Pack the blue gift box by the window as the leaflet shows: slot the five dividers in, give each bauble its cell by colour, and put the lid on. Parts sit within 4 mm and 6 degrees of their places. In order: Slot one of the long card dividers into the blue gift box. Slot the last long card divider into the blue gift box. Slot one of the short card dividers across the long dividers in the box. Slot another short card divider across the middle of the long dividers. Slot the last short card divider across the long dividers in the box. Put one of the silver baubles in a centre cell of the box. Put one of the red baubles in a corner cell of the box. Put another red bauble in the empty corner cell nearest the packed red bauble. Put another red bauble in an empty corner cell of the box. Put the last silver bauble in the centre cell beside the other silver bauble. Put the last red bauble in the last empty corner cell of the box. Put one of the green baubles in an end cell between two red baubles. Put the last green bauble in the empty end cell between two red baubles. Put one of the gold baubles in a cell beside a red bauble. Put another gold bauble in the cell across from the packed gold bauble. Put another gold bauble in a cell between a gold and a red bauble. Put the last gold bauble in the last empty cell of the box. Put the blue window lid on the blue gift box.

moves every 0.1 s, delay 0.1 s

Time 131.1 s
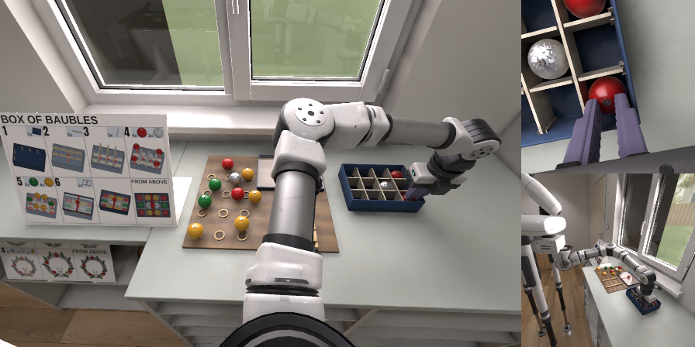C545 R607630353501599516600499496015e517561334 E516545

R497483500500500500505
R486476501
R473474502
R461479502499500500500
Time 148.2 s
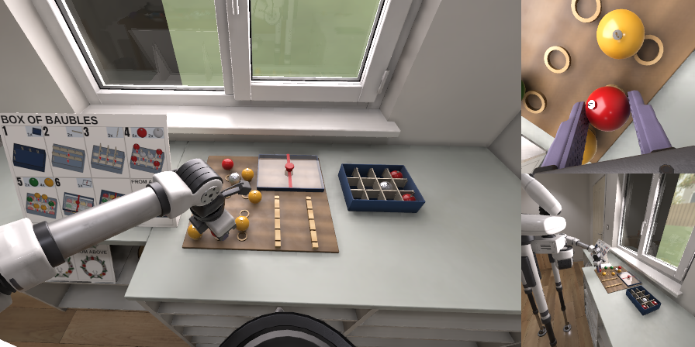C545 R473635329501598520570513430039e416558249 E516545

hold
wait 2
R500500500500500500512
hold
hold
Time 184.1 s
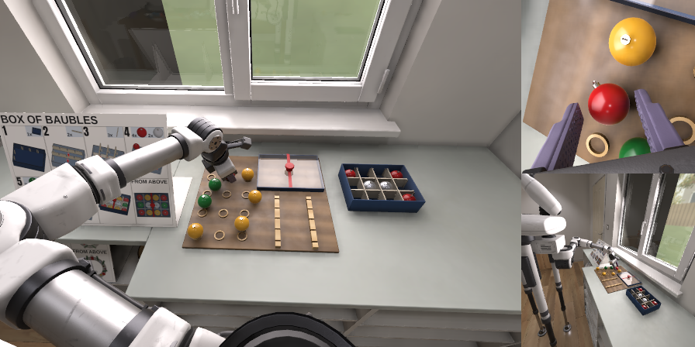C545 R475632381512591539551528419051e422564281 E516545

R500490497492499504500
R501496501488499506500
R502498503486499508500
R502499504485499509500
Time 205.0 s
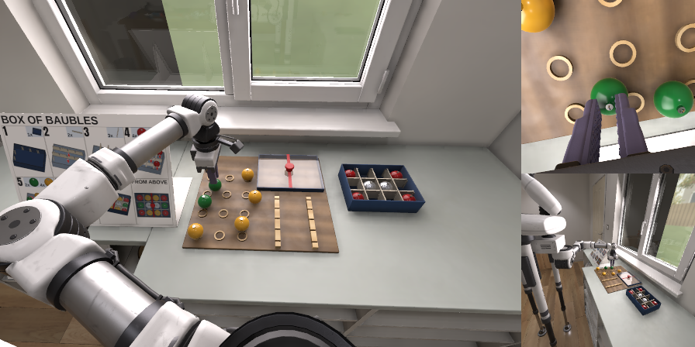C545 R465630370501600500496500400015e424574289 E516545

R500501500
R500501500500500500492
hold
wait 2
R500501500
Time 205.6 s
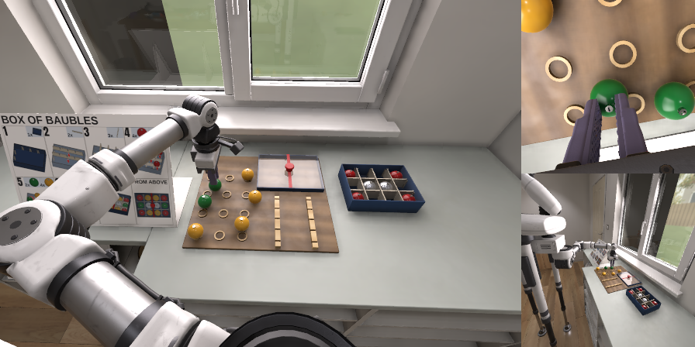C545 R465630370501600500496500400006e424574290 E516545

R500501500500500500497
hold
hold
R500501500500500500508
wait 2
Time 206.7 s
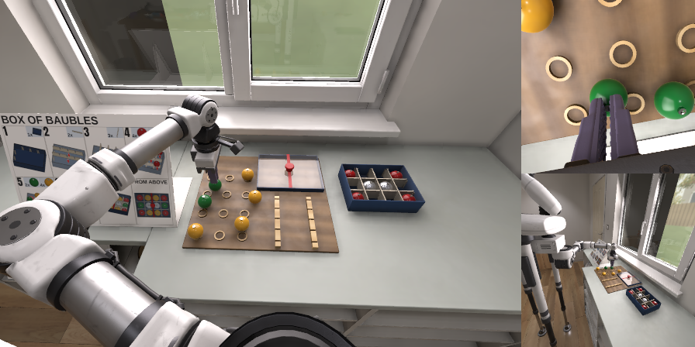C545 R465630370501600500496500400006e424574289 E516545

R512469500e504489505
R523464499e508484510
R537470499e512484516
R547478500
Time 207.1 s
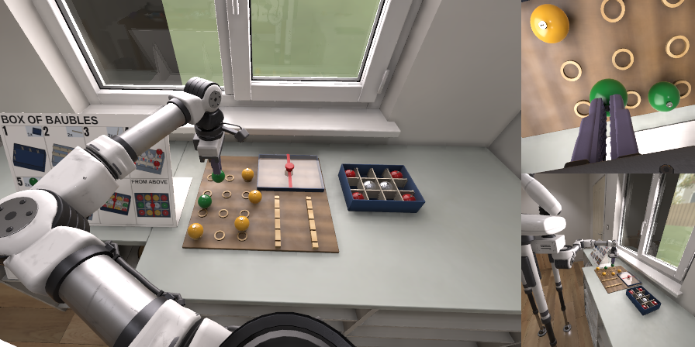C545 R472616370501600500496500400006e427567293 E516545

R552487500
R554493499
R555498499
R555500499
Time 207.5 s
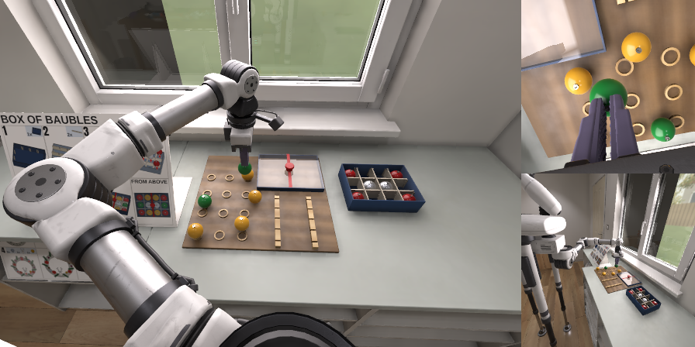C545 R495611369500600500496500400006e436563304 E516545

R555500499
R555500499
R555500499
R554500499
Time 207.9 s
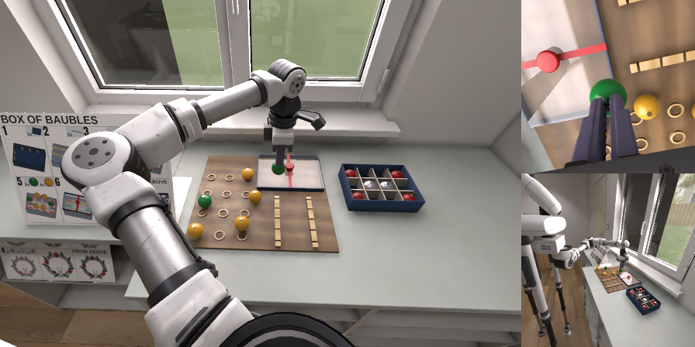C545 R519611369500600500496500400006e449561316 E516545

R554500500
R555500499
R555500499
R555500499
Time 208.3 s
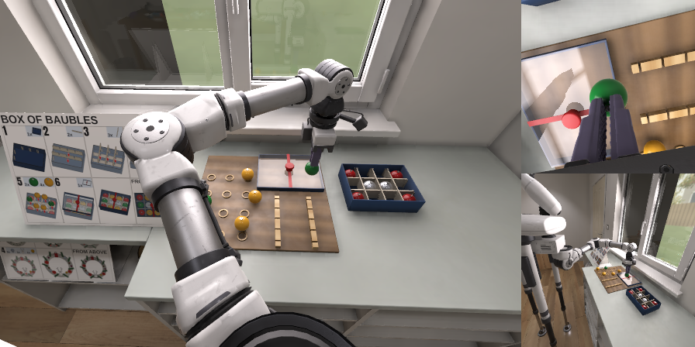C545 R543611368500600499496499400006e466560326 E516545

R554500499
R554500499
R555500499
R555500499
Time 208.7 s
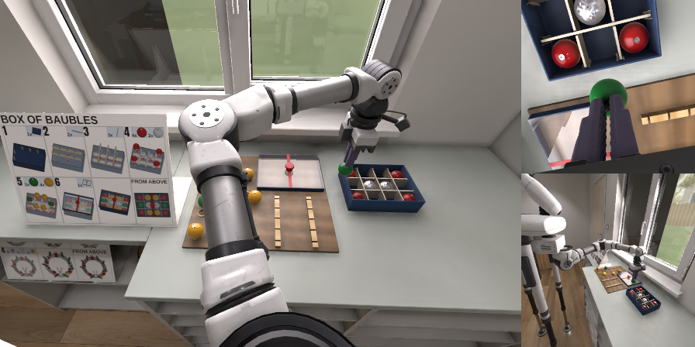C545 R567611368500600499496499400006e486560333 E516545

R555500499
R554501499
R553502499
R551502500
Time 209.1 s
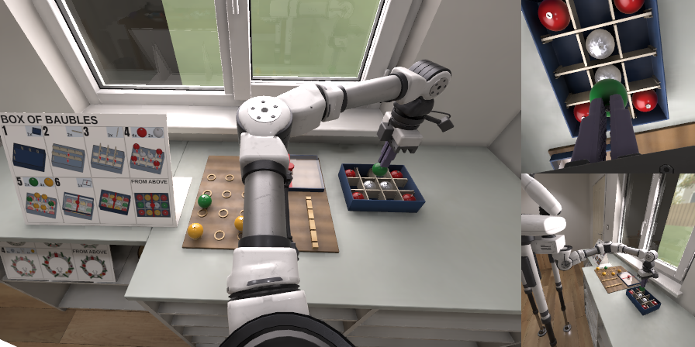C545 R590611367500600499496499400006e509561335 E516545

R543504500
R533506500
R518509500
R507509500
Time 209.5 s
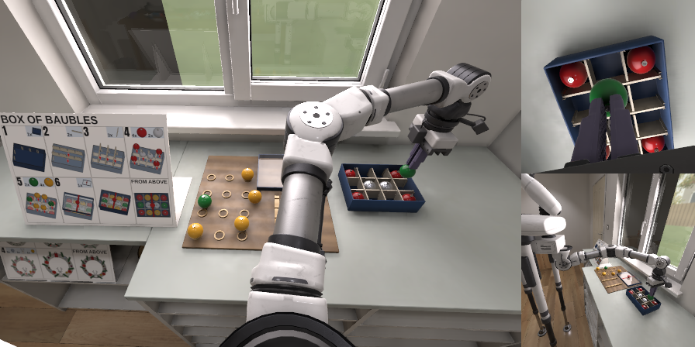C545 R606613367501600499496499400006e523562333 E516545

R501506501
hold
hold
hold
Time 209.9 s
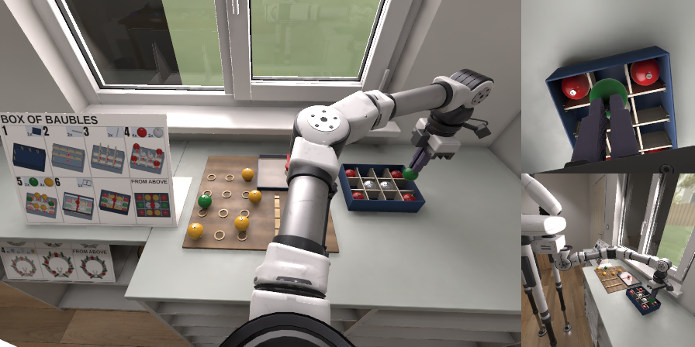C545 R608615367501600500496500400006e524564333 E516545

R500508499500500502500
R500516499500500503500
R501521499500500503500
R500522500
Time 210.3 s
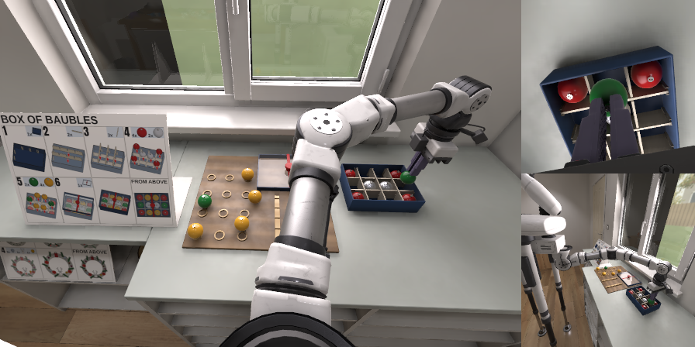C545 R608621367498600500496500400006e526566333 E516545

R500521500
R499519500
R500514500
R500509500
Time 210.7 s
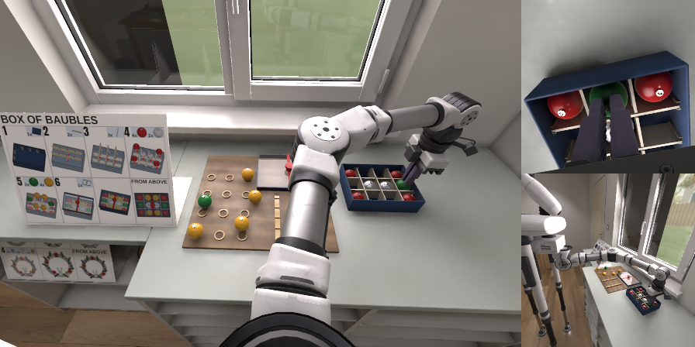C545 R608629367497600500496500400006e526570334 E516545

hold
R500501500
hold
hold
R500500500500501500510
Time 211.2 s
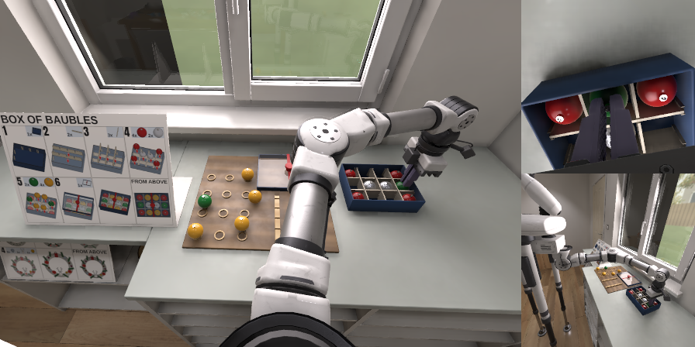C545 R608630367497600500496500400006e526570334 E516545

R500500500500500500509
hold
hold
hold
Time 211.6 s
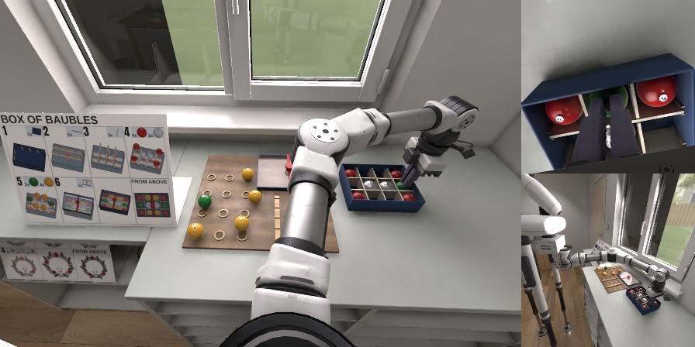C545 R608630367497600500496500400015e526570334 E516545

hold
R500499500
R500491500
R497483500500500500505
R486476498
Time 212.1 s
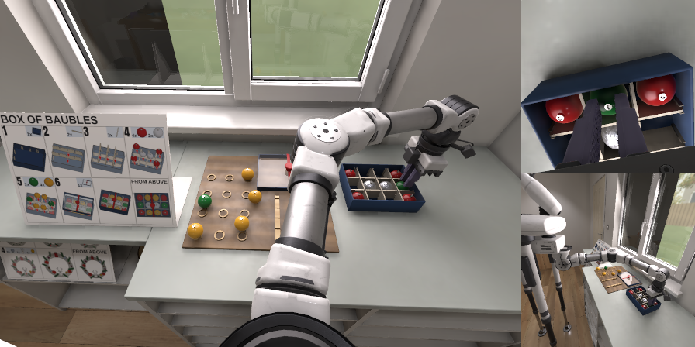C545 R608628367497600500496500400015e525569333 E516545

R472474498
R459480497
R452487496
R449493495
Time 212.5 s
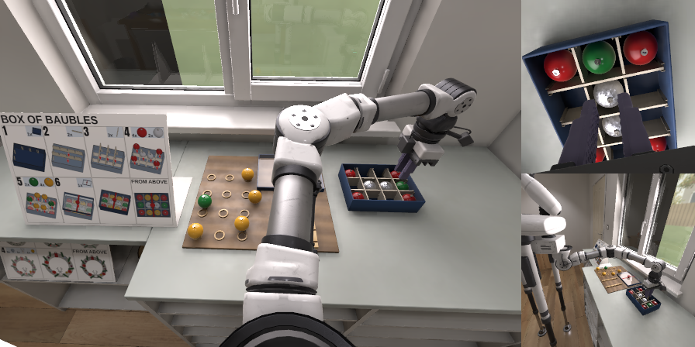C545 R595619365497600500496500400020e508563335 E516545

R448497495
R448499495
R448500495
R448500495499500499500
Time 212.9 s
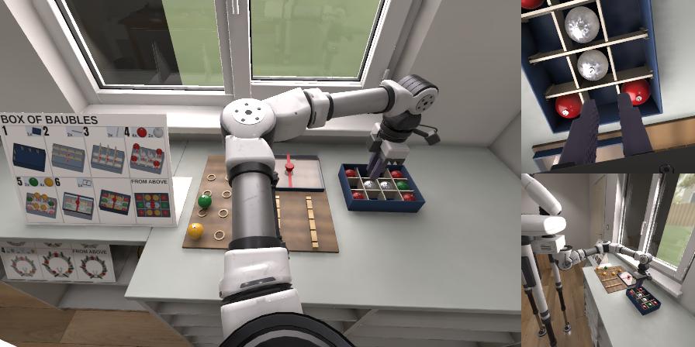C545 R575617364497600500496500400020e491561334 E516545

R447500495e450503486
R447501496e451504483
R448501496
R448500495
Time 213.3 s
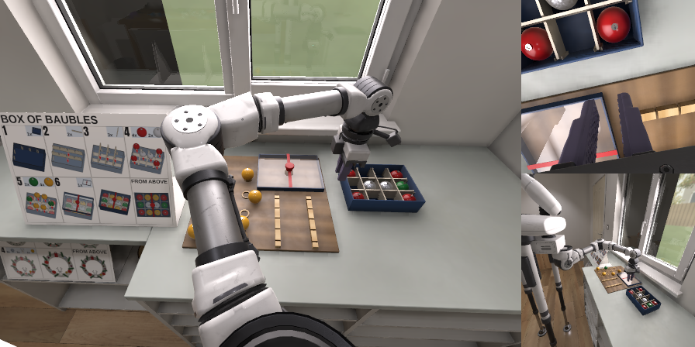C545 R549617362499600500496500400020e464561326 E516545

R448500495500500500500
R448500495
R448500495
R448500495499500500500
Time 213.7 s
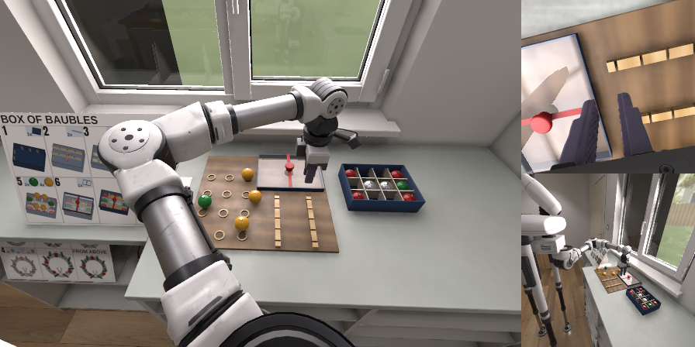C545 R527617359499600500496500400020e446562314 E516545

R448500495
R448500495
R448500496500500500500
R448500496500500499500
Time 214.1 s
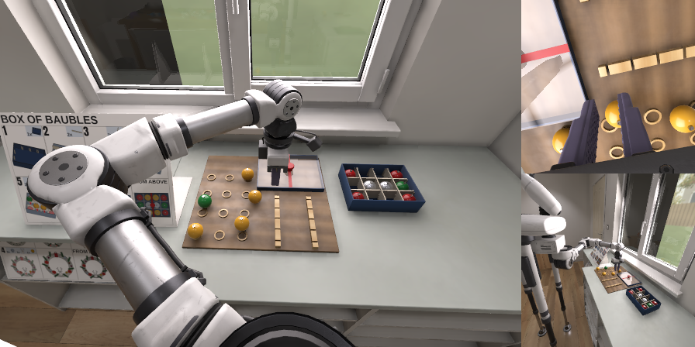C545 R507617358499600500496500400020e435563303 E516545

R448500495
R448501495
R449501495
R450502495e485510471
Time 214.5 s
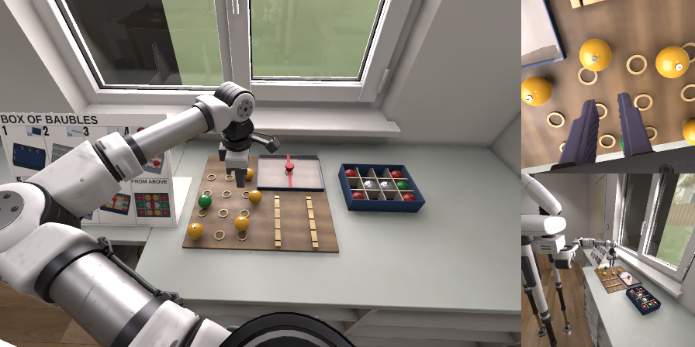C545 R481618356501600500496500400020e423566284 E516545

R452504496e487511473
R460508497e491508479
R471511497e494504484
R484511499e497506493
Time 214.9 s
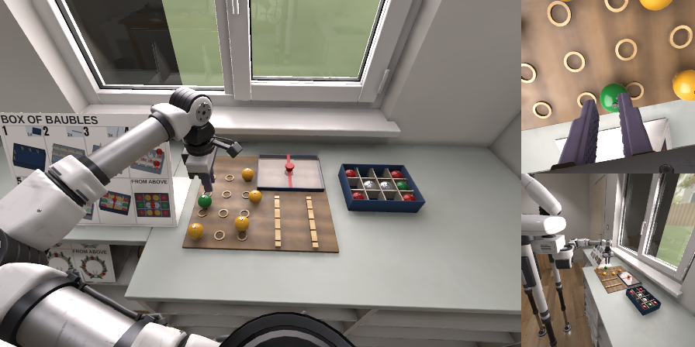C545 R463620354501600500496500400020e418570274 E516545

R494510500e499504498
R500506500e500503501
Re500500500
hold
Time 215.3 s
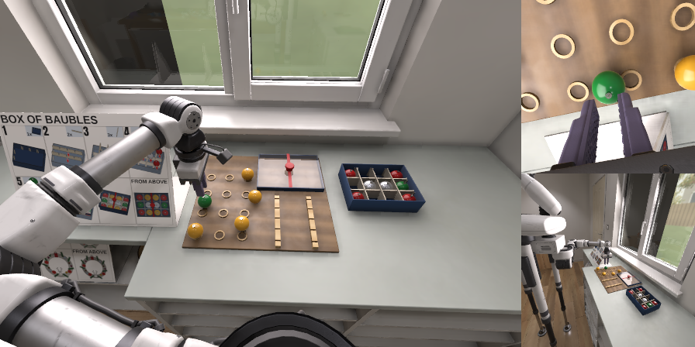C545 R460624354501600500496500400020e418571274 E516545

hold
R500505500500500500495
R499511500
R499513500
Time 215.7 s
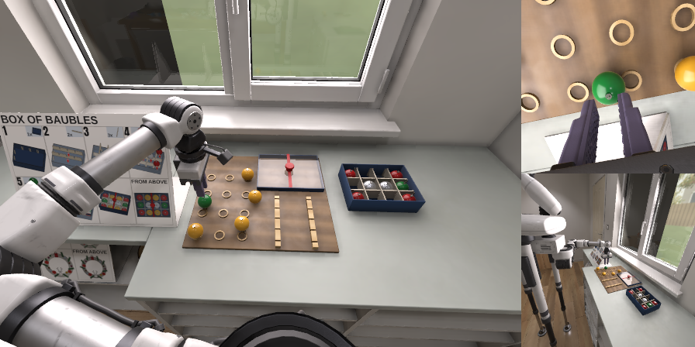C545 R460625354500600500496500400020e418572274 E516545

R500512500
R500509500
R500507500
R500504500
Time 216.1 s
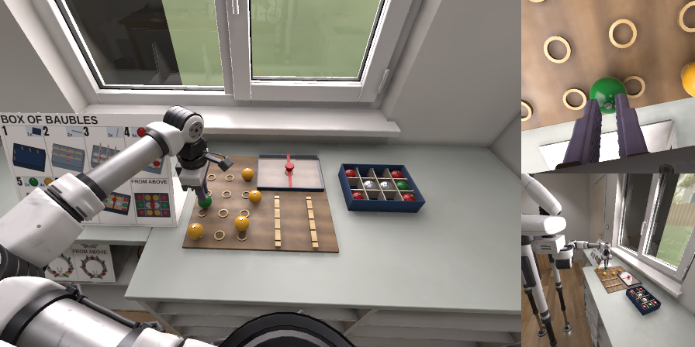C545 R460629354500600500496500400015e418574274 E516545

hold
R500500500500500500492
hold
hold
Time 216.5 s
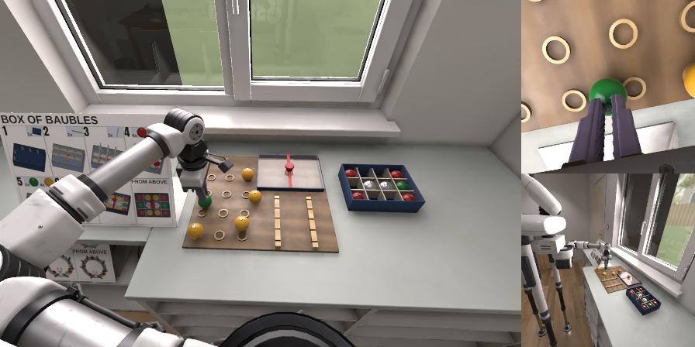C545 R460630354500600500496500400006e418574274 E516545

R500501500500500500497
hold
hold
hold
hold
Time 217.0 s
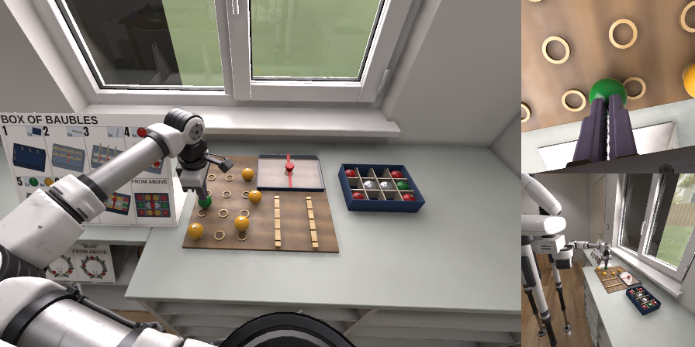C545 R460630354500600500496500400004e418574274 E516545

hold
hold
hold
R500501501500500500511
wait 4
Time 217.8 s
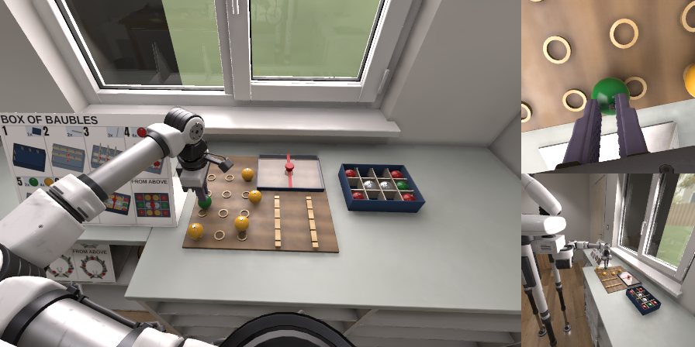C545 R460630354500600500496500400015e418574274 E516545

R500502499
R500502500500500500492
hold
R500502500
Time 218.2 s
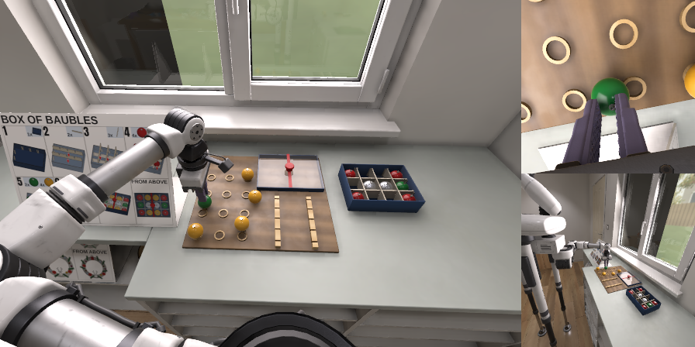C545 R460630354500600500496500400015e418574274 E516545

hold
hold
R500503500500500500497
hold
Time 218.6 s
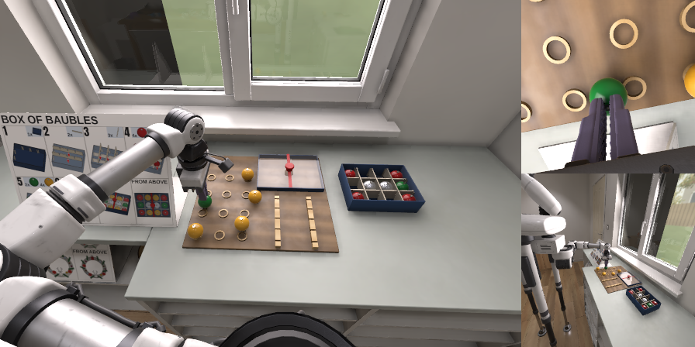C545 R460630354500600500496500400005e418574274 E516545

hold
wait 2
R500503500499500500509
hold
hold
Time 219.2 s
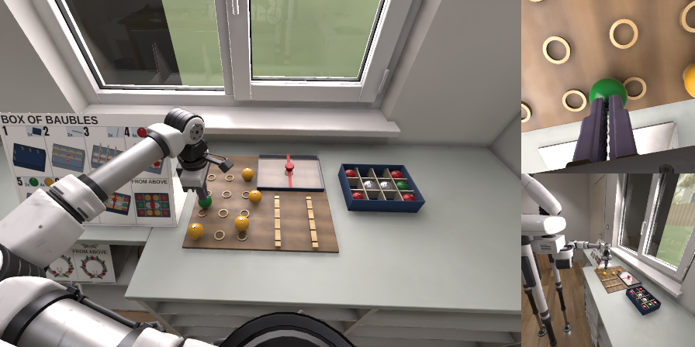C545 R460630354500600500496500400004e418574274 E516545

R500503500500500500490
hold
R500500500500500500509
hold
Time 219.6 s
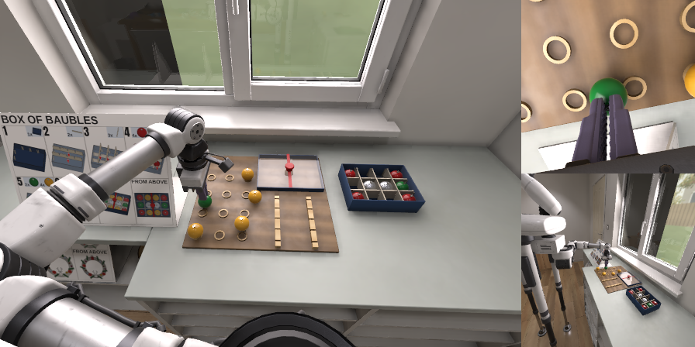C545 R460630354500600500496500400005e418574274 E516545

hold
hold
R500501500500500500510
hold
